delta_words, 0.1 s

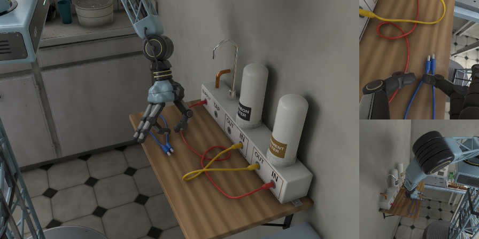R -22 732 910, 16 88 -45, -86 -10 -49, 13, tips 0 -20 157, 30 123 158, 0 16 158, -30 118 162. Camera 1649, 0 60 80, 100 0 0

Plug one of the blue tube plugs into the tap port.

R left 4 down 4 near 2 cw 5 open 6t500498501i500502499m500504502r500503497
